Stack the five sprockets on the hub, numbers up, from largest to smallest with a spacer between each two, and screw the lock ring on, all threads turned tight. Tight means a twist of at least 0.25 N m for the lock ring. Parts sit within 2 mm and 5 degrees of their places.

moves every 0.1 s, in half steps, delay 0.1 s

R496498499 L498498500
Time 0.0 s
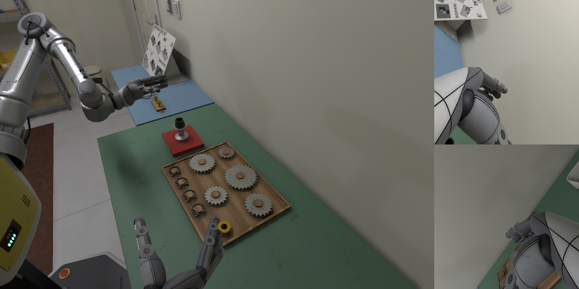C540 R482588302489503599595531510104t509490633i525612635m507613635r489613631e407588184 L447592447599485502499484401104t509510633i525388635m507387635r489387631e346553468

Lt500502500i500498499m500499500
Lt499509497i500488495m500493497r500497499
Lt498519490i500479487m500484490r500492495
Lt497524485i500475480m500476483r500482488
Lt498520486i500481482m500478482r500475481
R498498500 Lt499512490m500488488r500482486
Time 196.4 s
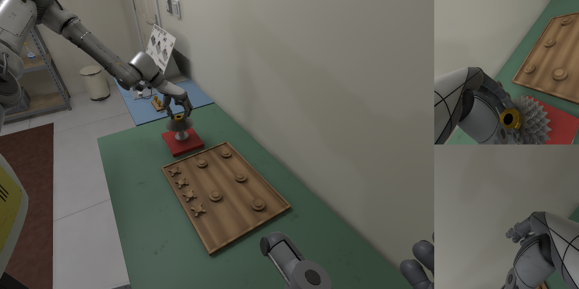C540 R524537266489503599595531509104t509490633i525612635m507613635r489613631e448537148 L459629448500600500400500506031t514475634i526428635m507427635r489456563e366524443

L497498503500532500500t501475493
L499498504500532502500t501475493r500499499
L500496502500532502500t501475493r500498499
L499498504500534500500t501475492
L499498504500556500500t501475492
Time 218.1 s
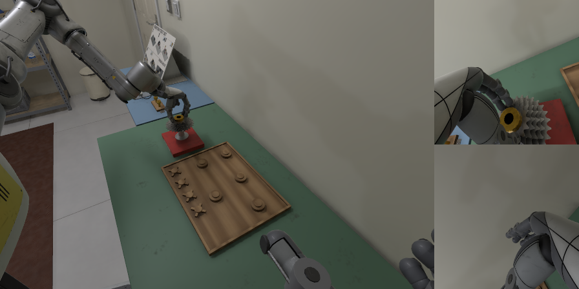C540 R524537266489503599595531509104t509490633i525612635m507613635r489613631e448537148 L459629449500600500435499424045t514480634i526419636m507419636r489457571e368531445

L499498498500506500500t501496501i500506500m500505500
L498498500500508500500t501495500i500506500m500505500
L498498500500508498500t501494500i499506500m500505500
L498498500500508498500t501494500i499506500m500505500
L498498500500508500500t500499500i500506500m500506500
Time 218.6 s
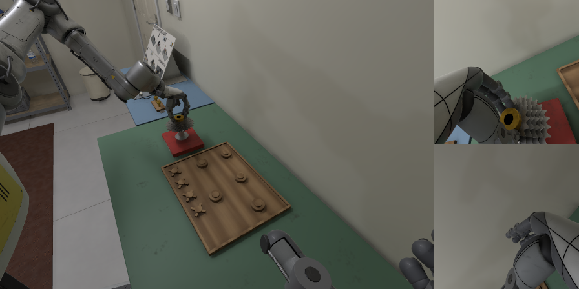C540 R524537266489503599595531510104t509490633i525612635m507613635r489613631e448537148 L459629449500600500431500428034t514476635i526426636m507425636r489457571e367530445

L498498500500508500500t501493499i500504499m500503499
L498500500500516500500t502482495i499508497m499507496r500500497
L498500500500550500500t503471491i498512496m499511495
L496498499500580500500t503470490i498513496m499512495r500500497
L496496499500576500500t503470491i498514496m500513496r500500497
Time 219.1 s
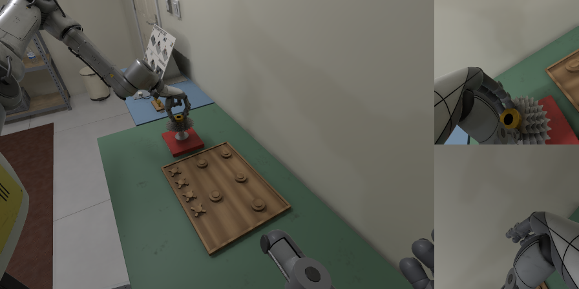C540 R524537266489503599595531510104t509490633i525612635m507613635r489613631e448537148 L459629449499600500414500448030t514474634i526429635m506427635r489456568e366528444

L498496501500552500500t503471491r500500497
L500498502498538500500t502472491m500514495r500500497
L498498501498534500500t502471491r500499497
L498498501500534500500t502471491m500513495r500499497
L500496502500534498500t502471491r500499497
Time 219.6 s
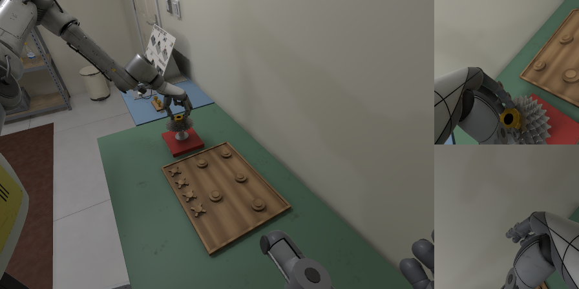C540 R524537266489503599595531509104t509490633i525612635m507613635r489613631e448537148 L459629449499600500401499486030t514474634i526429635m506427635r489456564e365524443

L499496504500532498500t502471491
L499498504502530500500t502471491r500499498
L497498503502528500500t502471491
L498498501502530500500t502471490r499498499
L498498501501530502500t502471490
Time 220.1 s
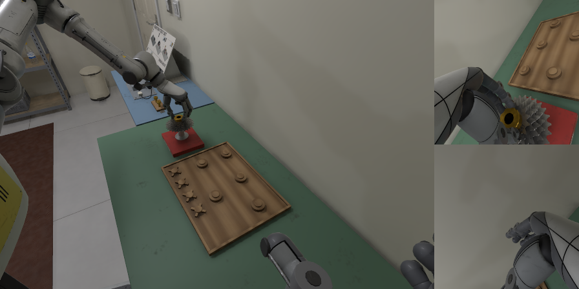C540 R524537266489503599595531509104t509490633i525612635m507613635r489613631e448537148 L458629449500600500401500516030t515474634i527429636m507427635r489454561e367524443

L500498502500530502500t502471491i497515495
L500498502500530502500t502471491
L500498502500534500500t502471491
L500498502500556502500t502471491
L500498502500582502500t502471491e541542516
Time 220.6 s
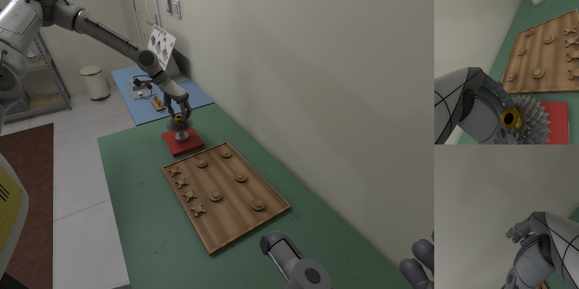C540 R524537266489503599595531509104t509490633i525612635m507613635r489613631e448537148 L458629449500600501410500544030t515474634i526428635m506427635r488453560e369526444

L500498502498600500500t502472491
L500498502498608500500t502472491
L500498502500610502500t502472491
L501498502501610502500t502472491e582562509
L502498500501612502500t501472491
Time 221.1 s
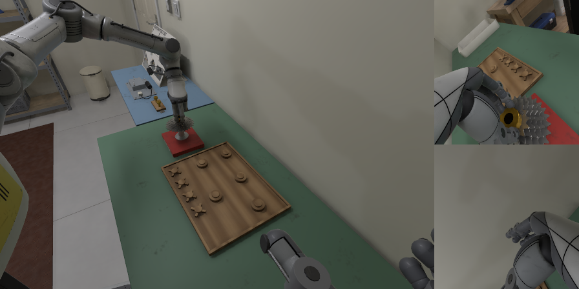C540 R524537266489503599595531509104t509490633i525612635m507613635r489613631e448537148 L458629449501600500469500595030t515473634i526428635m506426635r488453560e382539448

L502498500500612502500t501472491
L502498500500612502500t501472491e575538495
L502498500502610500500t501472491
L502496500502610500500t501472491
L502496500502610500500t501472491
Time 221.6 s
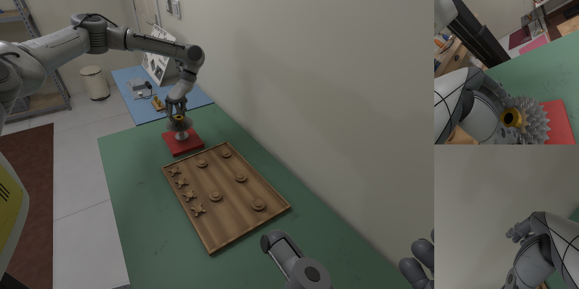C540 R524537266489503599595531509104t509490633i525612635m507613635r489613631e448537148 L458629449501600499562500578030t515473634i526428635m506426635r488453560e399549447

L502496499501580502500t501472491
L500496498502538500500t501473491i497516495
L500496498502510500500t501473491
Lt501472491
Lt501475493i498515496m500513496
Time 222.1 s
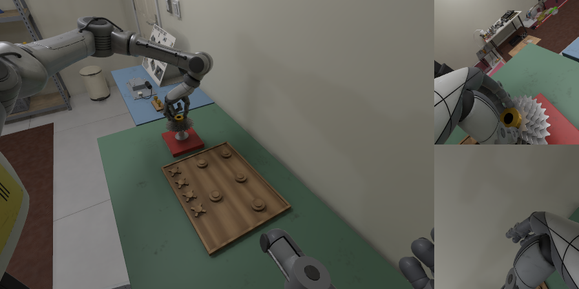C540 R524537266489503599595531509104t509490633i525612635m507613635r489613631e448537148 L458629449500600500594500534030t515473634i526428635m506426635r488453560e403551447

L500496498500498500500t500489497i499507498m500506498
L500498498500494500500t500501500i499500500m500501500
L500498498500492498500i500499500m500499500
L500496498500492498500t500501500
L499496498500464500500i500500499m500499500e500492500
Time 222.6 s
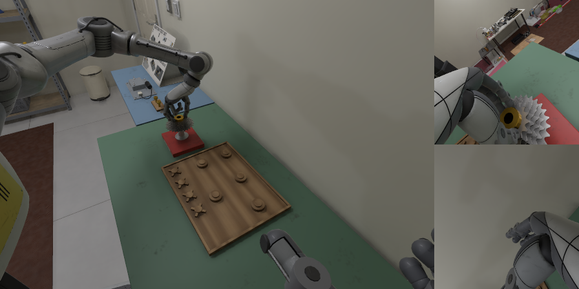C540 R524537266489503599595531509104t509490633i525612635m507613635r489613631e448537148 L458629449500600500593500538034t514475634i526426636m506424636r488453560e403551447

L499498498500422500500t500502500i499499500m500499500
L498498500500394500500t499505500i499494500m500495500r500501502
L496498499500388500500t499506500i499493500m500494499r500502505
L496498499500386498500t499503500m500494499r500501506
L496498499499388498500i500498500m500498500r501501506e436464503
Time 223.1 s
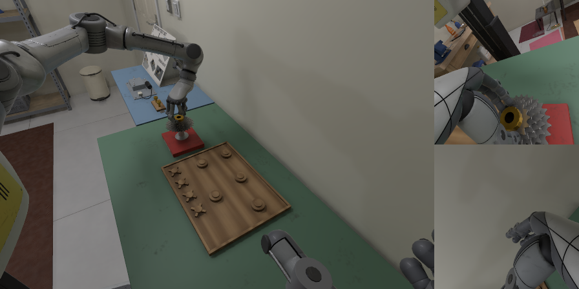C540 R524537266489503599595531510104t509490633i525612635m507613635r489613631e448537148 L459629449499600501541500591045t514480634i526419636m506419635r488455564e398549447

L497496497499388498500i500501500r501501505
L499496498499386498500m501500501r501502504
L499496498500386498500m501500500r500501503
L498498500501388496500m500501500
L499498498499400496500
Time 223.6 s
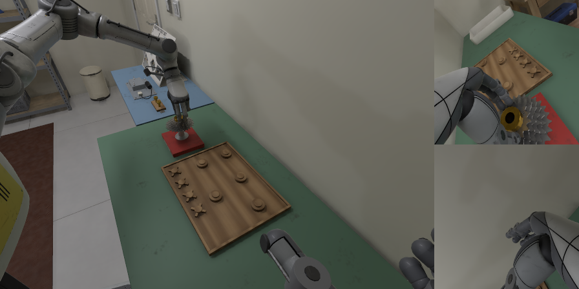C540 R524537266489503599595531510104t509490633i525612635m507613635r489613631e448537148 L459629449498600501445498583045t514480634i525419636m507418635r489457571e380537447

L497498497499414496500
L496498499500424498500
L497498497502438499500
L499498496500454498500
L499498496501468496500
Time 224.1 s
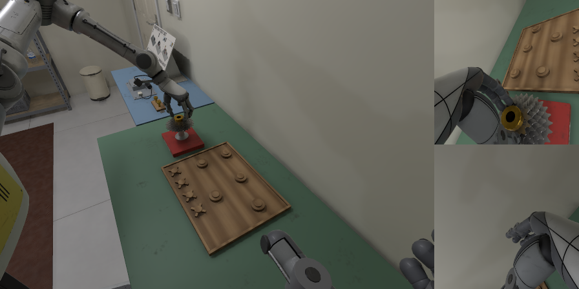C540 R524537266489503599595531510104t509490633i525612635m507613635r489613631e448537148 L458629449498600500404498529045t514480634i526419636m507419635r489456571e369525444

L498498500500472498500
L499498498500472498500
L499498496500472498500
L497498493500472498500
L497500495500472498500
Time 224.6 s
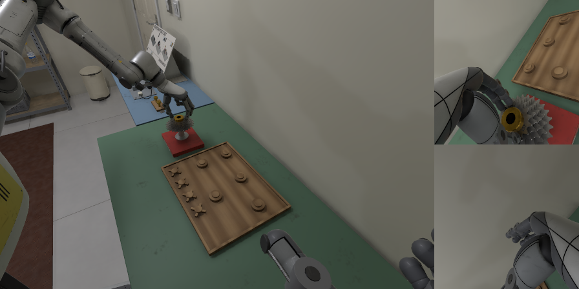C540 R524537266489503599595531510104t509490633i525612635m507613635r489613631e448537148 L459629449499600500400499503045t514480634i525419636m507419635r489456571e366524443

L499500498500460498500
L500500498499442498500
L500498498499430498500
L502496499500416498500
L500498500500402500500
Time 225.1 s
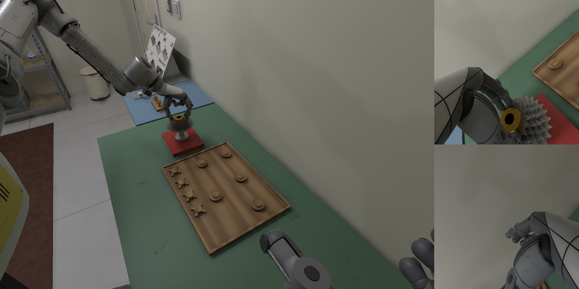C540 R524537266489503599595531509104t509490633i525612635m507613635r489613631e448537148 L459629449500600500410500457045t514480634i525419636m507419635r489456571e365525443

L499500498500420500500
L497502497502460500500
hold
hold
hold
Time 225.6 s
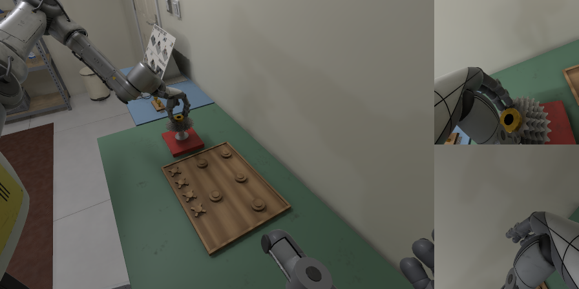C540 R524537266489503599595531510104t509490633i525612635m507613635r489613631e448537148 L459629449500600500437500422045t514480634i525419636m507419635r489456571e368532445

hold
Li500501500
L498498500500504500500t501497500i500504500m500504500
L499498498500506500500t501495500i500505500m500505500
L498498500500508500500i500505500m500505500
L498498500500508500500t500501500i500501500m500505500
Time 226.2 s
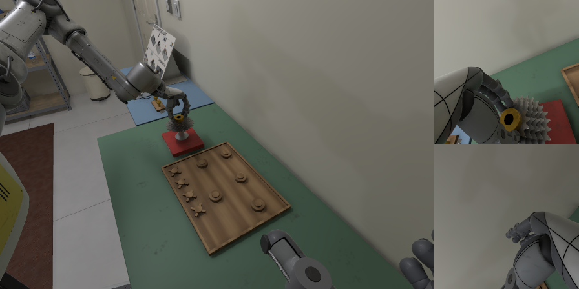C540 R524537266489503599595531509104t509490633i525612635m507613635r489613631e448537148 L459629449500600500435500424038t514477634i525423636m507423635r489456571e368532445

L498498500500508500500i500499500m500505500
L498500500500508500500m500505500
L498500500500508500500t500495499i500504499m500502499
L497498497500514500500t501486498i499508499m500505498r500500497
L497498497498548500500t502480496i499511498m500507497
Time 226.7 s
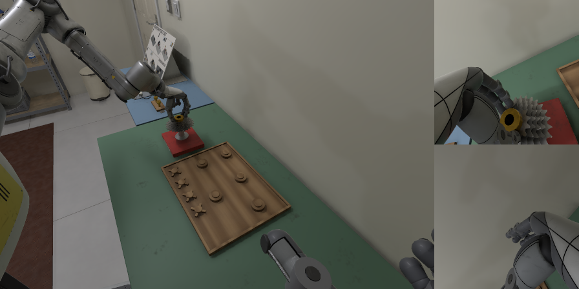C540 R524537266489503599595531509104t509490633i525612635m507613635r489613631e448537148 L459629449500600501430500429037t514478634i525424635m507427635r489456571e367530445

L498498500498580500500t501482496m500509496r500500497
L496498499500578500500t501480495i499508498m500511496r500500497
L496498501500560500500t501477494i499509498m500512496r500500497
L498498501498548500500t502474493i499511497m499514495r500500497
L498498501498546500500t502472491i499512496m499515494r500499497
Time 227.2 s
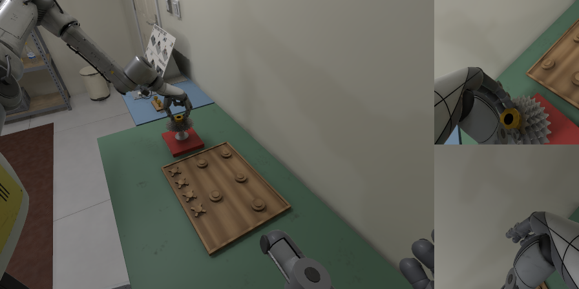C540 R524537266489503599595531509104t509490633i525612635m507613635r489613631e448537148 L459630449499600500403499477031t514475634i525428635m507426635r489456566e365525443

L498498501500542500500t502471491r500499497
L497498503502536499500t502472491r500499497
L499498504502532499500t502472491
L497498503502528500500t502472491r500499498
L497498503500528502500t502472491
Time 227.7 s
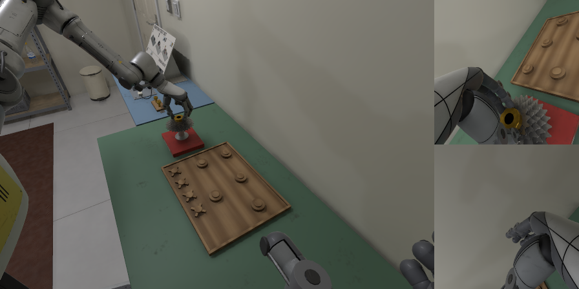C540 R523537266489503599595531509104t509490633i525612635m507613635r489613631e448537148 L458630449500600500401500511030t515474634i526428635m506427635r489455562e366524443

L500498502500530502500t502473491r500498499
L500498500500532500500t501473491i497513496
L500498502500534500500t501473491
L498498501500550502500t501473492
L500498502500570502500t501473491
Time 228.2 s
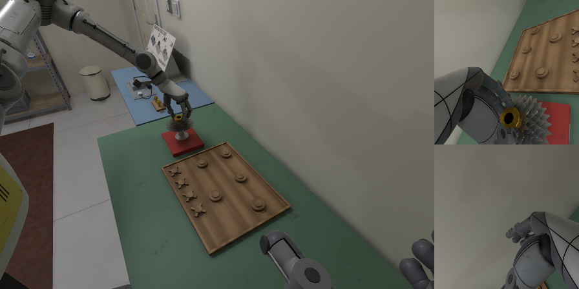C540 R524537266489503599595531509104t509490633i525612635m507613635r489613631e448537148 L458630449500600500407500538030t515473633i526427635m506426635r489453560e369525444

L500498500500586500500t501474492i498514496
L500498500498598500500t501473491
L500498500498604501500t501473491
L500498500500606502500t501473491
L500498500500588502500t501473491e568552508
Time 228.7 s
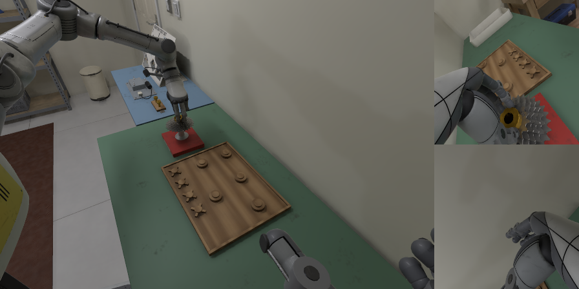C540 R524537266489503599595531509104t509490633i525612635m507613635r489613631e448537148 L458630449500600500463500593030t515473633i526427635m506426635r489453560e379538447

L500496500500550502500t501473492
Lt501474492
Lt500474492
Lt500474492
L500498500500514500500t500474492
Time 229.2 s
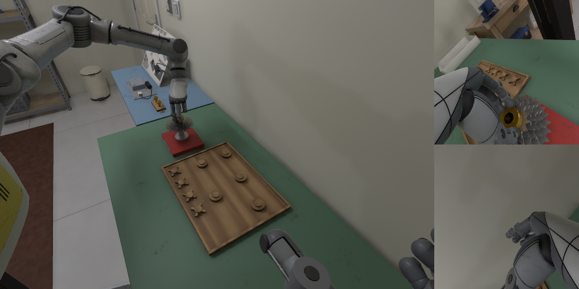C540 R524537266489503599595531510104t509490633i525612635m507613635r489613631e448537148 L458630449500600500494500600030t515473633i526427635m506426635r489453560e387544448

L500498500500542500500t500474492
L500496500500564500500t500474492
L502496500502572500500t500474492
L502496500502562500500t500474492
L500496500502534500500t500474492
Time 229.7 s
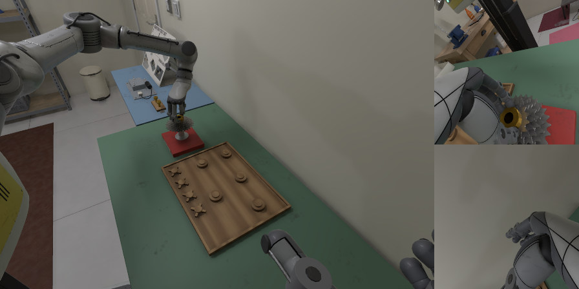C540 R524537266489503599595531509104t509490633i525612635m507613635r489613631e448537148 L458630449500600500530500595030t515473633i526427635m506426635r489453560e393548448

Lt500474492
Lt500474492
Lt500474492
L500496500500514500500t499474492
L500498500500542500500t499474492
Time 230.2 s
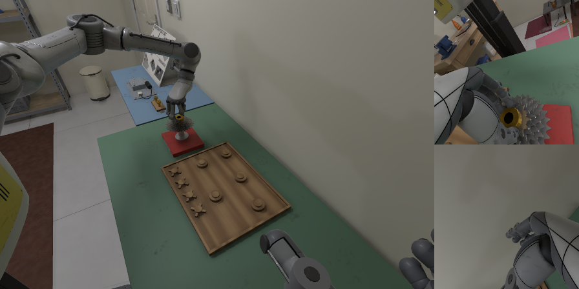C540 R524537266489503599595531509104t509490633i525612635m507613635r489613631e448537148 L458630449500600500545500590030t515473633i526427635m506426635r489453560e396550448

L500498500500564500500t499474492e534510496
L500496500500574500500t499474492
L502496499501562502500t499474492
L500496498501534502500t499474492
Lt499474492
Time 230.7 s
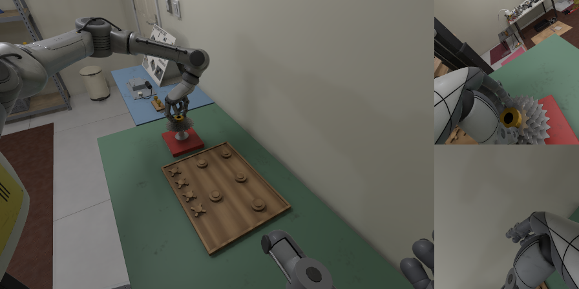C540 R524537266489503599595531509104t509490633i525612635m507613635r489613631e448537148 L458630449499600500582501557030t515473633i526427635m506426635r489453560e401552447

Lt499474492m501515495
L500496500t499474492
Lt499474492
Lt499485496i498508498m500509497
L500496500500498498500t500499500i500501500m499501500
L500496500500494498500t500501500i500499500m499500500
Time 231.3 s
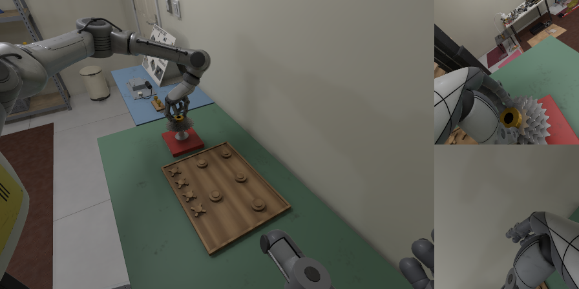C540 R524537266489503599595531509104t509490633i525612635m507613635r489613631e448537148 L458630449499600500583501556031t515474633i526427635m507425635r489453560e402552447

L498496500500492500500m499500500
L498496500500476500500t500501500i500500499
L499498498500440500500t500501500i500499500m500500499
L499498498500412500500t500503500i500498500m500498499
L496498499500402500500i499498500m500497499e457474506
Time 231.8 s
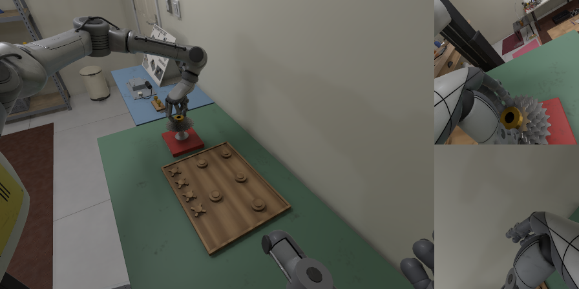C540 R524537266489503599595531510104t509490633i525612635m507613635r489613631e448537148 L459629449499600500562500578035t514476634i527424635m506424635r489453560e400551447

L496498499500398498500m500498500
L496496499500398498500r500501503
L496496499499398498500r500502505
L497496497499400498500i500499500m501500500r500503507
L499498498499398498500r500502507
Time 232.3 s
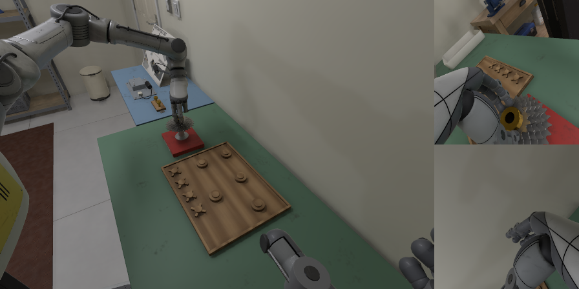C540 R524537266489503599595531510104t509490633i525612635m507613635r489613631e448537148 L458629449499600501487499599040t514478633i526422635m506421635r489454563e386543448

L499498498500398498500r500501505
L498496500501404496500r500500503
L497496497501414496500r500500502
L496498499500422498500
L497500497500438498500t500500501
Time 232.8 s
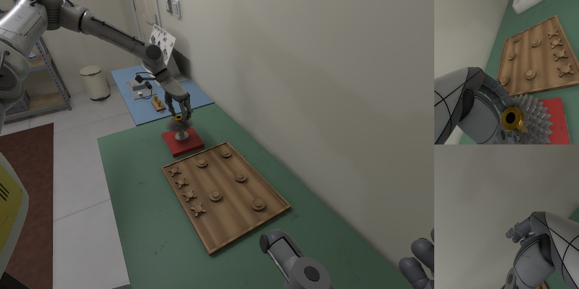C540 R524537266489503599595531510104t509490633i525612635m507613635r489613631e448537148 L459629449498600500413499549040t514478633i526421635m507421635r489456571e371529445

L499498496501456496500
L499498498501466496500
L498498500500470498500
L499498498500470498500
L499498496500472498500
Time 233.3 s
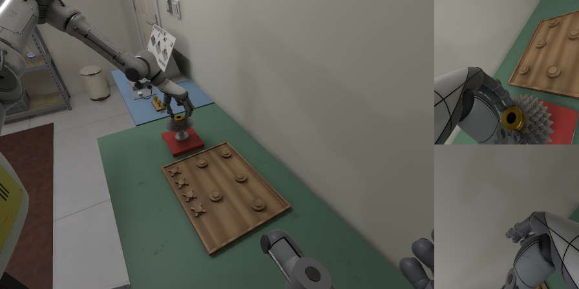C540 R524537266489503599595531510104t509490633i525612635m507613635r489613631e448537148 L459629450499600500401499513040t514478634i526421635m507421635r489456571e367524443

L497500493500474498500
L497500497500482498500
L497502497
L500500498499498498500
hold
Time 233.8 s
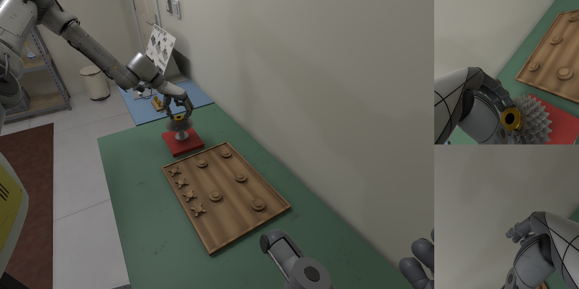C540 R524537266489503599595531510104t509490633i525612635m507613635r489613631e448537148 L459629449499600501400499497040t514478634i526421635m507421635r489456571e365524443

hold
hold
L496498499500504500500t500498499i500502500m500502500
L496498499500506500500i500504500m500504500
L497498497500508500500t500499500
L497498497500508500500i500503500m500504500
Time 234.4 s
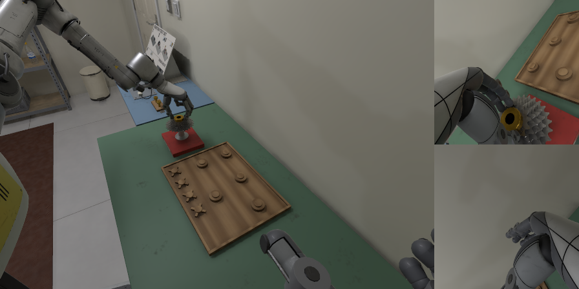C540 R524537266489503599595531509104t509490633i525612635m507613635r489613631e448537148 L459629449500600500400500499038t514477634i526423635m507423635r489456571e366524443

L497498497500508500500t500501500i500504500m500504500
L499498498502508500500m500499500
L497500497502508500500t500499500i500499500m501500500
L496500499500510500500t501487498i499503499m500505498r500500499
L496498501500516500500t502476495i498509498m499511497r500500497
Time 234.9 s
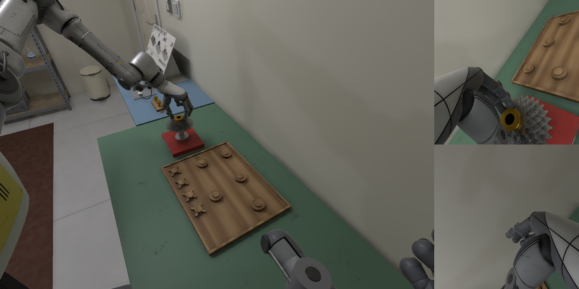C540 R524537266489503599595531509104t509490633i525612635m507613635r489613631e448537148 L459630449500600500400500507036t514478634i526426635m507425635r489456571e366524443

L498498500500524500500t502473493i498513497m499513496
L498498500502530500500t501479494i499512497m499511496r500500497
L499498498500530502500t501479494i499513497m500512496r500500497
L499498498500530502500t502475492i499515496m500513495r500500497
L497498497500542502500t502473491i498517495m500514495r500500497
